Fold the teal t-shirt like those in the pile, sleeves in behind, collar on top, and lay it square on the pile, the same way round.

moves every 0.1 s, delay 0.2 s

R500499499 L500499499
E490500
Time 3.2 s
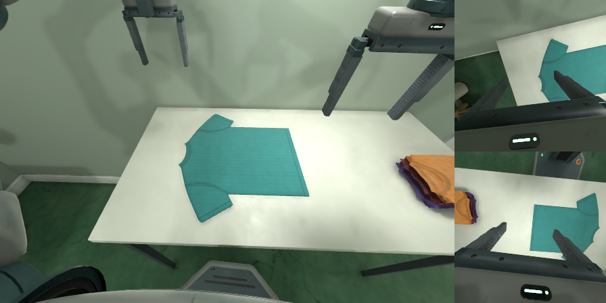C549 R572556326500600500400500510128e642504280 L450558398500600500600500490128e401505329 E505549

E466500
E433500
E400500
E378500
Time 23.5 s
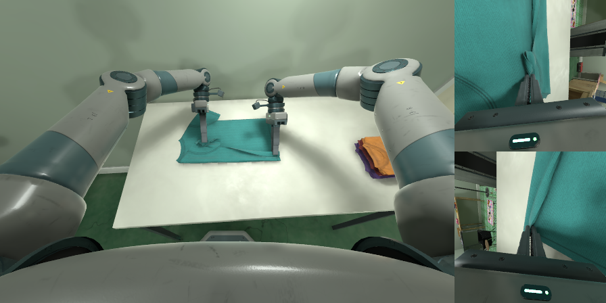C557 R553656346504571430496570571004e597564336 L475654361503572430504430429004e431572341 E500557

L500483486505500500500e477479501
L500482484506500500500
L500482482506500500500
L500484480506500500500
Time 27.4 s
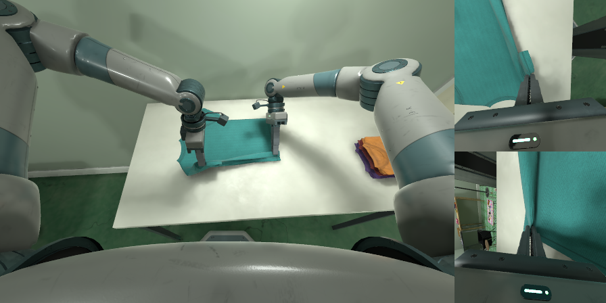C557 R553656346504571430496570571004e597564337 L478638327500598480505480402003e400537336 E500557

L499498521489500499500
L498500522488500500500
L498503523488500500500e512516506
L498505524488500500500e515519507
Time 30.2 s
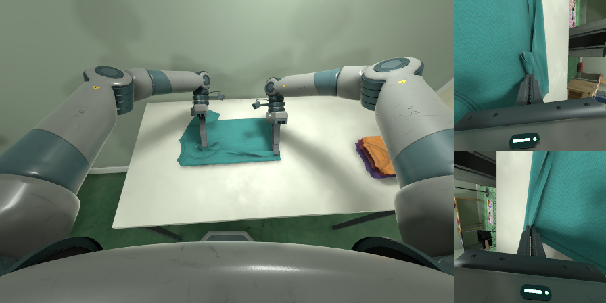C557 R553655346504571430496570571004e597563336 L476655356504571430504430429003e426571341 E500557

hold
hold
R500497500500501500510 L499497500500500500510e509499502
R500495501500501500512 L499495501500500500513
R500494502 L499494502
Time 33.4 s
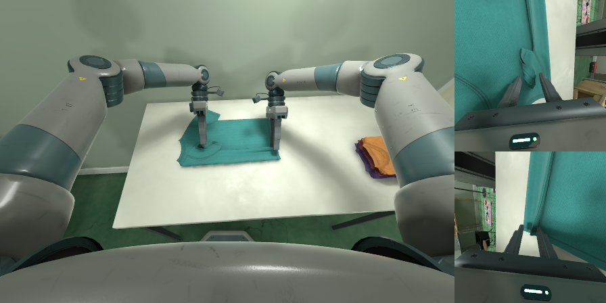C557 R552652351504574433496567574036e597561337 L475652359502581442504442419049e419562341 E500557

R499497505505500500500 L498500498516500500506
R499497505505500501500 L498500498516500501500
R499497506506500501500 L499500498517500501500
R500497506506500500500 L500502498517500501500
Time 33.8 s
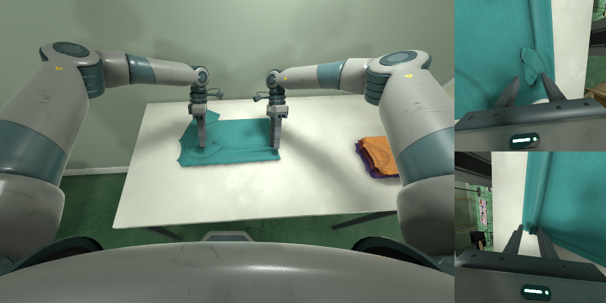C557 R552652353504578437496563578039e598559337 L475653359502591458505458409060e411554340 E500557

R500496507506500500500 L500503498517500500500
R499496509508500500500 L500505498517500500500e494485498
R499495511509500501500 L499506498517500501500e495485498
R499494512511500501500e505486499 L500505499516500501500
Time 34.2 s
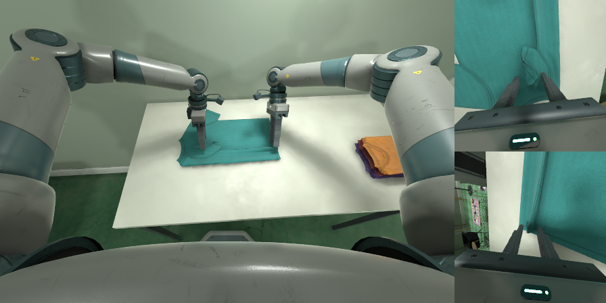C557 R552651356503582443496557582039e600556336 L475654359501598479505479402060e406548339 E500557

R499494514511500501500 L500503501514500501500
R499492516511500501500 L500500505509500500500
R498493516511500501497 L499500509
R499493518512500501500 L498500515
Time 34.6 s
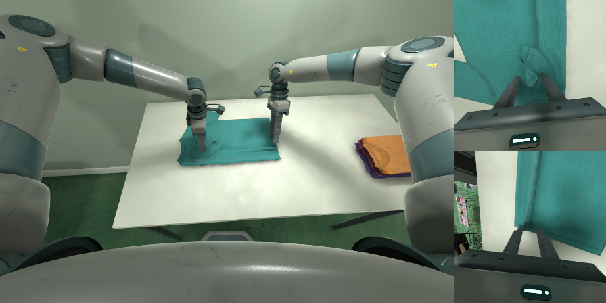C557 R552649361503589454495546589039e603551335 L475656359499600498505498400060e405544339 E500557

R498495518512500500500 L498499520
R499496518511500500500 L498499524
R499497518511500501500 L498498527
R499498517509500501500 L497499530
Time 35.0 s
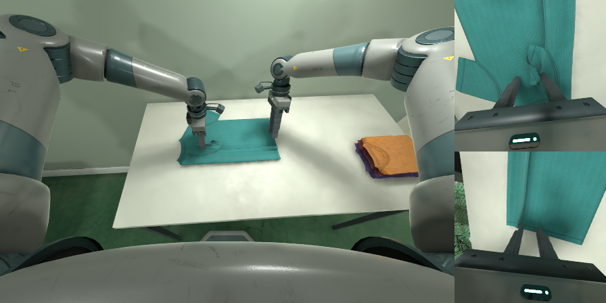C557 R551647368502595468495532595036e605547334 L474656365500600499505499400060e406545339 E500557

R499499516508500501500 L497498531501500500497
R498500516506500500500 L497498530e512505504
R499500516506500500500 L498496529501500500491
R498500516505500500500 L499491529
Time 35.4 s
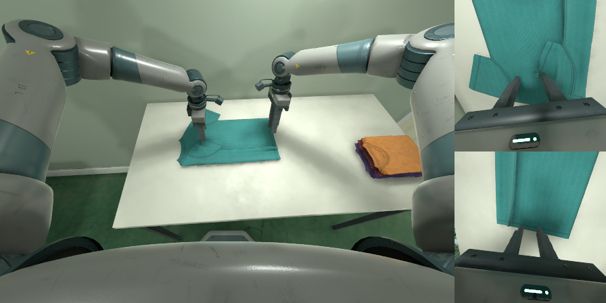C557 R551647374501598478495522597036e606546334 L473656376500600499505499400057e409547340 E500557

R499500516506500500497 L499486528501500500493
R499501516506500500497 L499482528
R499501515505500500500 L499482528501500500496
R499501514505500501500 L499486527
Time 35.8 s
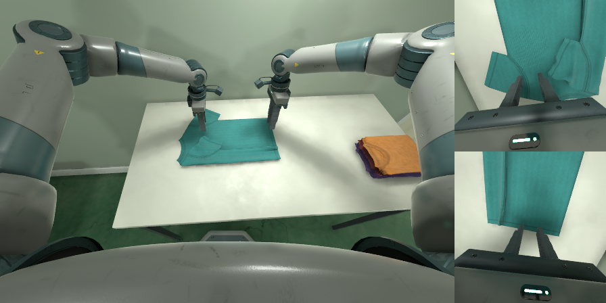C557 R551647381501599485495515599033e604546334 L473652387500600500505500400043e412547341 E500557

R499502514505500501500 L499492526
R499502513505500500500e493502503 L499497523e519507506
R499502513504500500500e491501504 L499499522500500500496
R498502512504500500500e491502504 L499500520
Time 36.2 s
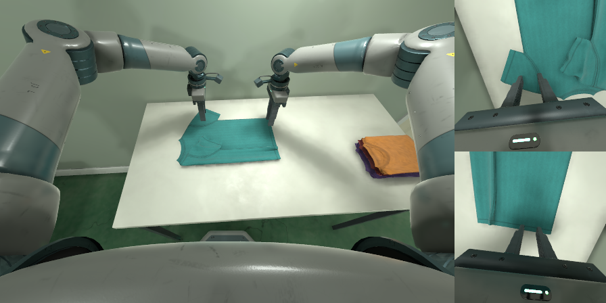C557 R551648386500600491495509599033e603546335 L473648397500600500505500400039e417548342 E500557

R499503511504500500500 L499501519
R499503510504500500500 L499502517
R499502510504500500500 L500502516
R499502508 L499503514
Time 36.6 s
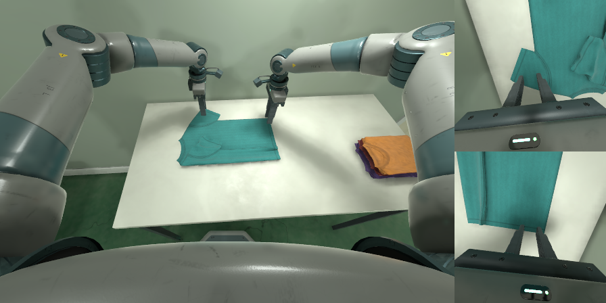C557 R550650391501600496495504600033e602547336 L472649405500600499505499400035e423551343 E500557

R499502507503500500500 L499504512501500500497
R499501506 L499503510
R499501505502500500500 L499503508
R500500503
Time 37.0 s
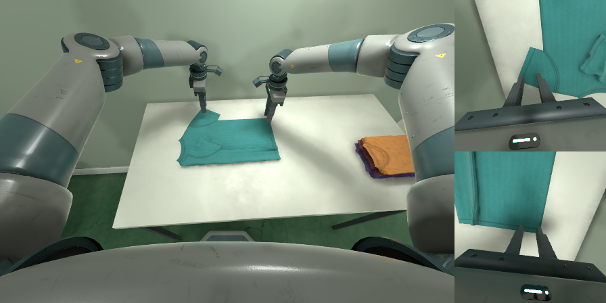C557 R550651394500600499495501600033e601548336 L472650411500600500505500400032e427555343 E500557

hold
hold
hold
hold
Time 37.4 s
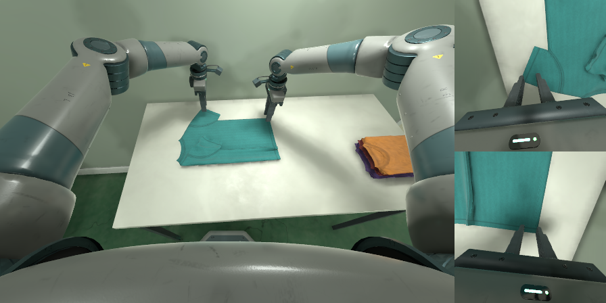C557 R550651396500600500495500600033e600548336 L472651412500600500505500400032e429556344 E500557

hold
R499501499 L500501499
R499503499 L500503499
R499506498 L500506499
R500508498 L499508499
R500510499 L499509499
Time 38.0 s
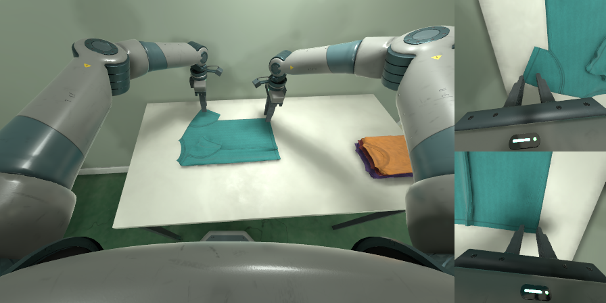C557 R550652396500600500495500600033e600549336 L472653413500600500505500400032e429557344 E500557

R500511499 L499510498
R499510499 L499510498
R499509499 L499510498
R499507499 L500508499
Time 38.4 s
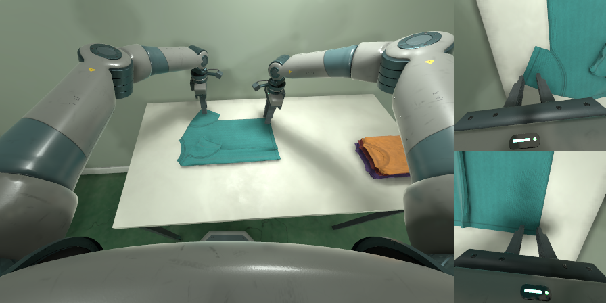C557 R550657396500600500495500600033e599551337 L472657413500600500505500400032e430560343 E500557

R500506499 L500505499
L500503498
R500502499
hold
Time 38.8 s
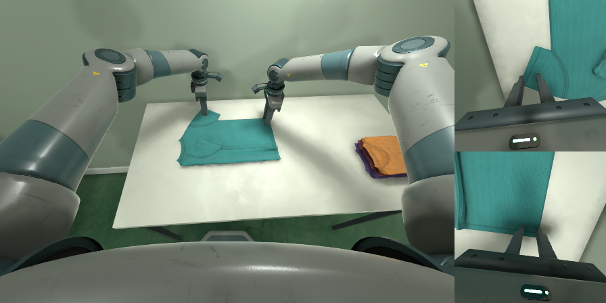C557 R550659396500600500495500600033e599553337 L472659413500600500505500400032e431562344 E500557

hold
R500502498 L500502497
R500502497501500500493 L500502496500500500494
R500502496 L500502495
R501502496500500500497 L500502495500500500493
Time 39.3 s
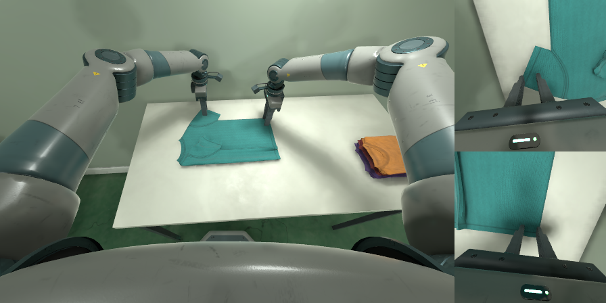C557 R550659396500600500495500600026e599553337 L472659413500600500505500400029e431561344 E500557

R501502495 L500502495
R500502496500500500496 L499502495499500500497
R500502495 L499502495
R500502495500500500496 L499502495499500500496
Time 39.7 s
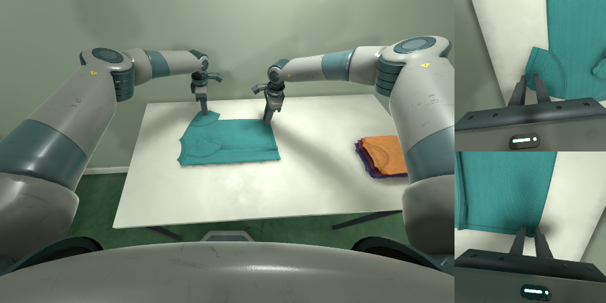C557 R550659395500600500494500600019e600553337 L472659412500600501505501400019e430561344 E500557

L499502495
R500502495500500500496 L499502495500500500495
R500502494 L500502494
R501502493 L500502493
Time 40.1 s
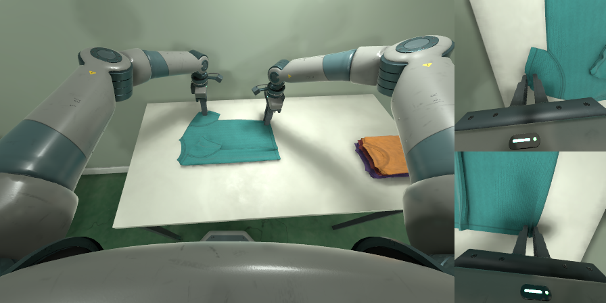C557 R550659394500600501494499600011e600552337 L472659411500600500505500400011e429561344 E500557

Le503500500
hold
hold
R500502498500500500495 L499502497499500500495
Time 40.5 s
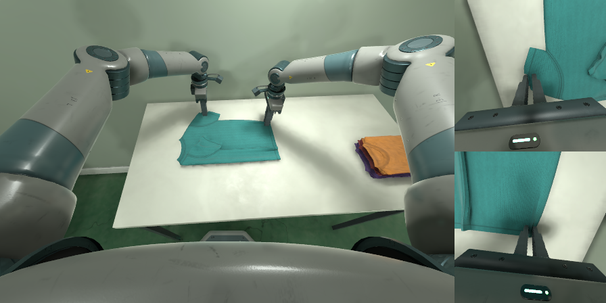C557 R550659393500600501494499600011e601552336 L472659410500600501505501400011e428559344 E500557

R500502498500500500495 L499502497500500500495
hold
hold
hold
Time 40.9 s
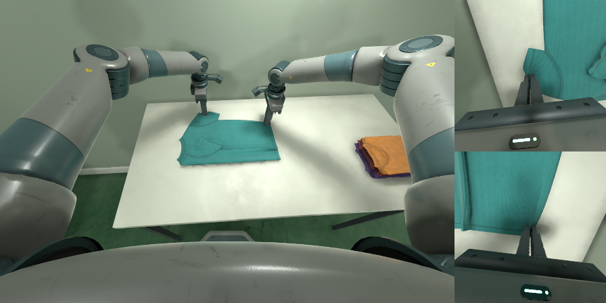C557 R550659393500600501494499600005e601552336 L472659410500600501505501400004e427559344 E500557

R501502498500500500490
hold
hold
hold
hold
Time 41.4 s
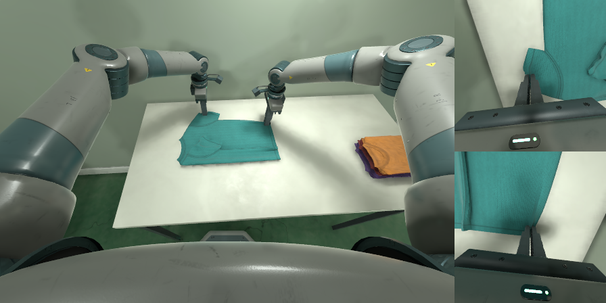C557 R550659393500600501494499600004e602552336 L472659410500600501505501400004e427559344 E500557

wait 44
R500500499 L500498498
R500497499501500500500 L500493498501500501500
R500496498502500500500 L500489498503500501500
R500494498504500500500 L500485497504500500500
R500493497504500500500 L499483495505500500500
R500492497504500500500 L499481493506500500500
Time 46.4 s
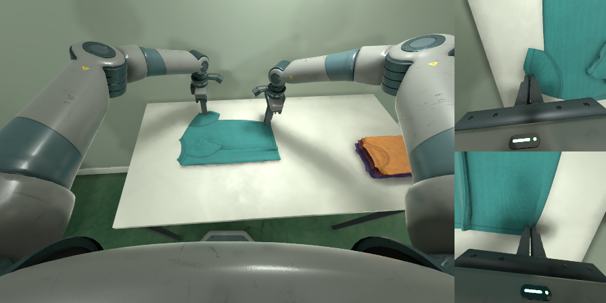C557 R550658392500600502494498600004e603551335 L473656409499600503505503400004e425556343 E500557

R500493496505500500500 L500481491506500500500
R500493496506500501500 L500479490506500500500
R500493495506500501500 L501478487507500500500e487476497
R500492494506500501500 L500478484508500501500
